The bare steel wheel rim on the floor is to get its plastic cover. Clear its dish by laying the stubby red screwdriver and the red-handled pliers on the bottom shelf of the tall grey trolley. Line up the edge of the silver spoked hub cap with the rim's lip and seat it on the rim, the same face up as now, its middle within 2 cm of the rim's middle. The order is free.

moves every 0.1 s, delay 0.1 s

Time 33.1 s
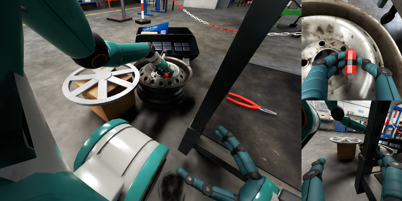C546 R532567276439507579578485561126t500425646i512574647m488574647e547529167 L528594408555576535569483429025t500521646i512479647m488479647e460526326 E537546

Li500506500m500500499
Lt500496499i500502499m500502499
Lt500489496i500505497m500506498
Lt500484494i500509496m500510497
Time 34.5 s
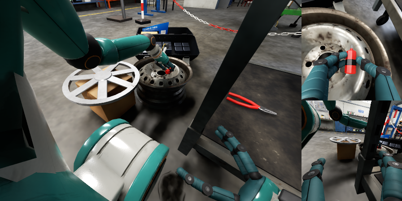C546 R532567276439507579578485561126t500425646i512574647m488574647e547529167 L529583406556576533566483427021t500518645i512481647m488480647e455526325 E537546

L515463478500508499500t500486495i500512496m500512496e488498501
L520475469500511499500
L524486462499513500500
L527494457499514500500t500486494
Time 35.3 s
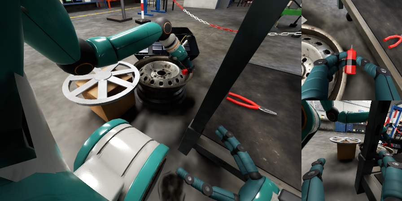C546 R532567276439507579578485561126t500425646i512574647m488574647e547529167 L549568375564576512538483409020t500518645i512482647m488480647e452528322 E537546

L527500456499514500500
L528499456499514500500
L528499456500514500500
L528499456500514500500
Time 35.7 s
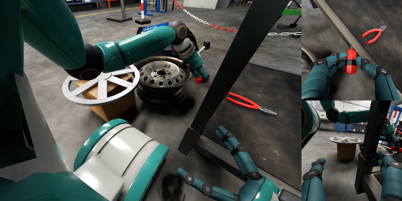C546 R532567276439507579578485561126t500425646i512574647m488574647e547529167 L561568356565576499518482403020t500518645i512482647m488480647e457530319 E537546

L528499456500515500500
L528500456500515500500
L527501456499514500500e521500498
L526503458499513499500e521500497
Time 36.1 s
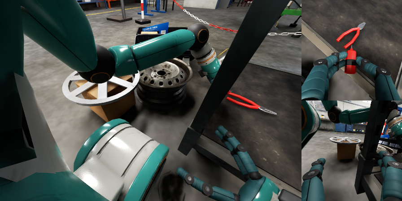C546 R532567276439507579578485561126t500425646i512574647m488574647e547529167 L573568336563576485497483402020t500518645i512482647m488480647e466531317 E537546

L524507461500512499500e522500495
L519515471500509500500
L511523482500506500500
L505523491
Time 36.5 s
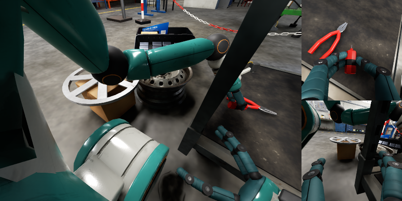C546 R532567276439507579578485561126t500425646i512574647m488574647e547529167 L583573321560576475481482403020t500518645i512482647m488480647e475531315 E537546

L501517497500501500500t500490497i500509497m500510497
L500509499t500497499i500503499m500503499
Lt500501500i500499500m500499500
Lt500502500i500498500m500498500
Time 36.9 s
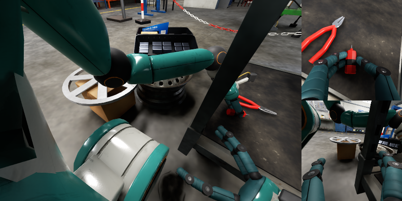C546 R532567276439507579578485561126t500425646i512574647m488574647e547529167 L583580320560575473479482404021t500519645i512481647m488480647e477532313 E537546

Lt500503500i500497500m500497500
Lt500504500i500496500m500496500
Lt500508500i500492500m500492500
Lm500495500
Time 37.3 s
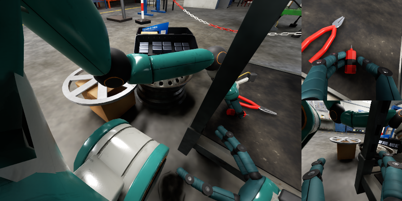C546 R532567276439507579578485561126t500425646i512574647m488574647e547529167 L583579320560575473480482404029t500523645i512478647m488476647e477532313 E537546

Lt500505500m500496500
Lm500497500
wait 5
L499501501
Lm500498501
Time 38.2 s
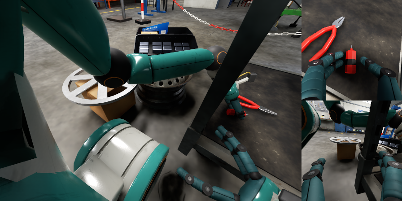C546 R532567276439507579578485561126t500425646i512574647m488574647e547529167 L583579320560575474480482404040t500529646i512472647m488472646e477532313 E537546

Lm500497501
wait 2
L495490503501500500500
L489478508503500499500t500504500i500496500m500493501
L481471515506501498500t500506500i500494500m500495500
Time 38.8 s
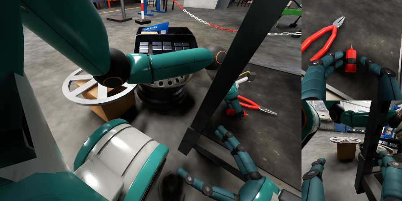C546 R532567276439507579578485561126t500425646i512574647m488574647e547529167 L582578320560576474480483404041t500529646i512472647m488470647e475532314 E537546

L472472521509501497500i500495500
L463480527510501497500m500499499
L459488530511501496500
L457493532512501496500
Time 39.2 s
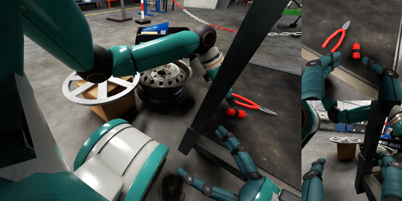C546 R532567276439507579578485561126t500425646i512574647m488574647e547529167 L570567329563576483478496402051t500535645i512467647m488466647e462531318 E537546

L456494532512501496500
L456495532512501496500
L455495531512501496500
L453496527513501496500
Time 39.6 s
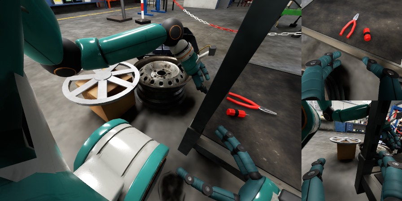C546 R532567276439507579578485561126t500425646i512574647m488574647e547529167 L551564343567574496477515404051t500535645i512466647m488466646e442527320 E537546

L451497523515501495500
L448499516516502495500
L446501509516502495500
L446503501517501494500
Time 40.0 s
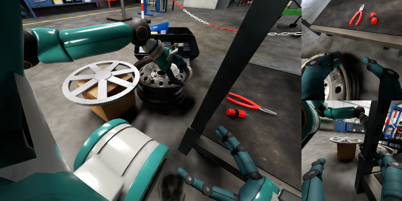C546 R532567276439507579578485561126t500425646i512574647m488574647e547529167 L530562354572569510477537410052t500535645i512466647m488466646e420520316 E537546

L446505494518501494500
L447506486518501494500
L448507480518501494500
L451509475518501494500
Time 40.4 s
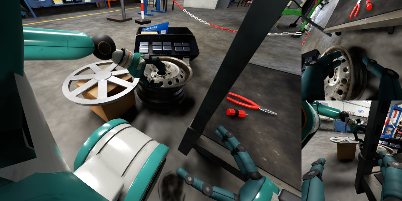C546 R532567276439507579578485561126t500425646i512574647m488574647e547529167 L507564351577558525479561423052t500535645i512466647m488466646e399507302 E537546

L453511472518501494500
L453510471517501494500
L454510470517501494500
L455510469517501494500
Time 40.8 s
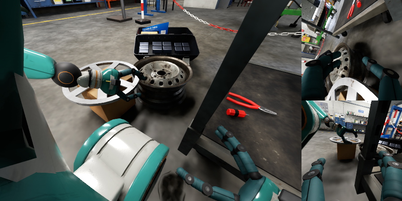C546 R532567276439507579578485561126t500425646i512574647m488574647e547529167 L486568340582543537483580443052t500535645i512466647m488466646e387492296 E537546

L455509469517501494500
L455509470517501494500
L455510470517501494500
L455510471517501494500
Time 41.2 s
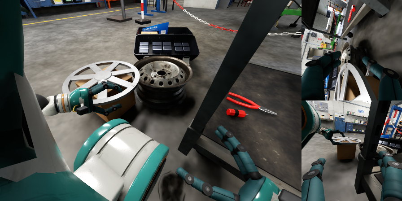C546 R532567276439507579578485561126t500425646i512574647m488574647e547529167 L466572327586526544489593465052t500535645i512466647m488466646e385490287 E537546

L454509472517500495500
L456509478516496495500
L458509486514491494500
L463508494512486495500
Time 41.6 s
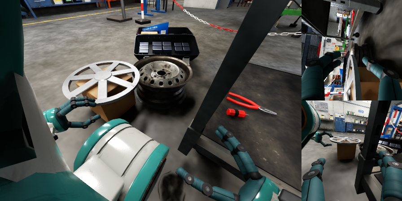C546 R532567276439507579578485561126t500425646i512574647m488574647e547529167 L446576315586508550497599489052t500535645i512466647m488466646e388497277 E537546

L467507501510484496500
L472506505508483496500
L476505508507482496500
L478504511506481496500
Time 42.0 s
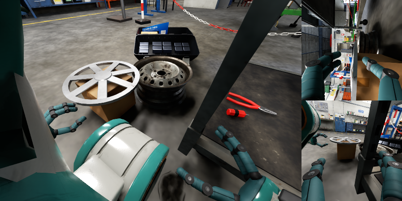C546 R532567276439507579578485561126t500425646i512574647m488574647e547529167 L431579314574494567504600505052t500535645i512466647m488466646e396508268 E537546

L479504512505481496500
L481504512504482496500
L483504512504483496500
L486503510503485497500
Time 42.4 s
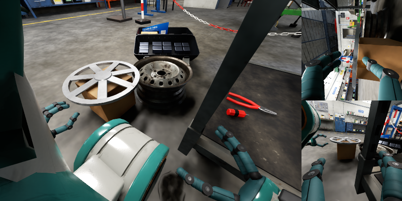C546 R532567276439507579578485561126t500425646i512574647m488574647e547529167 L421580319552484584507599514052t500535645i512466647m488466646e404516264 E537546

L490502507502489498500
L494501503
L498501502500498500500
hold
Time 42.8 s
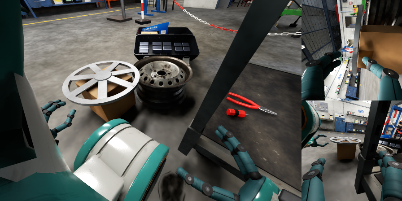C546 R532567276439507579578485561126t500425646i512574647m488574647e547529167 L416581322538480590508598519052t500535645i512466647m488466646e408520263 E537546

hold
L505499508
L510499516
L511499520
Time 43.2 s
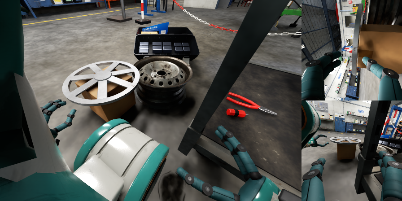C546 R532567276439507579578485561126t500425646i512574647m488574647e547529167 L417581324537480591508598519052t500535645i512466647m488466646e408519263 E537546

L510500520t500496500i500504500m500504500
L508500519t500495500i500505500m500505500
L507500517t500495500i500505500
L504500510t500495500i500505500m500505500
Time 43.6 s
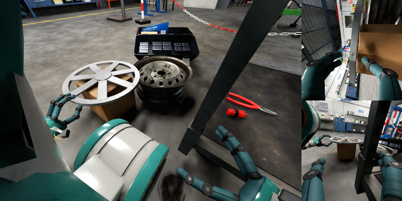C546 R532567276439507579578485561126t500425646i512574647m488574647e547529167 L421581332537480591508598519047t500532646i512469647m488468646e407519266 E537546

Lt500495500i500505500m500505500
Lt500495500i500505500m500505500
L500500500t500495500i500505500m500505500
Lt500495500i500505500m500505500
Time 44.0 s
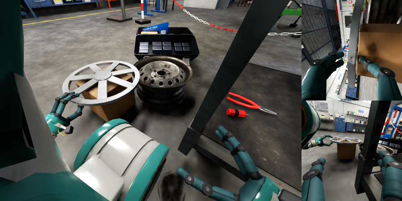C546 R532567276439507579578485561126t500425646i512574647m488574647e547529167 L422581335537480591508598519035t500526646i512474647m488474646e407520267 E537546

Lt500495500i500505500m500504500
Lt500495500i500505500m500504500
Lt500495500i500505500m500504500
Lt500495500i500506500m500504500
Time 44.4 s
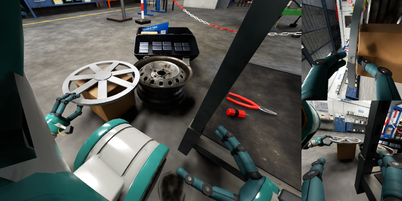C546 R532567276439507579578485561126t500425646i512574647m488574647e547529167 L422581335537480591508598519024t500521645i512480647m488479646e407519267 E537546

Lt500499500i500501500m500504500
Lm500505500
Lt500488495i500510496m500508497
Lt500476489i500520492m500516493
Lt500468482i500526488m500523489
hold
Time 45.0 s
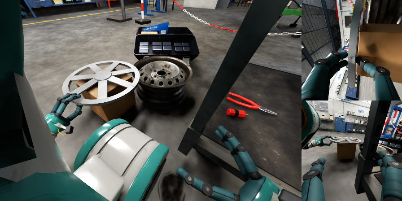C546 R532567276439507579578485561126t500425646i512574647m488574647e547529167 L422581335537480591507598519016t500516645i512483647m488483646e407519267 E537546

Lt500471484
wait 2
L499490500
L499478499
L499468499e473470489
